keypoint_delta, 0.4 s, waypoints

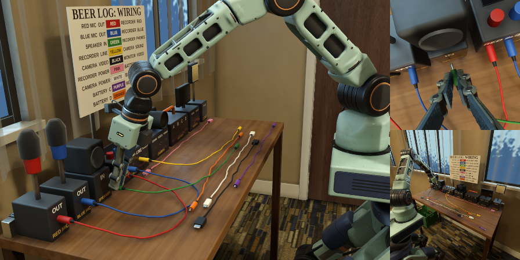R -208 412 900, -32 94 14, 38 0 92, 10. Base. Camera 480, -1 30 95, 100 3 0

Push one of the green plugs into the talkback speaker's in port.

R492501506505500510497500491 B500500500
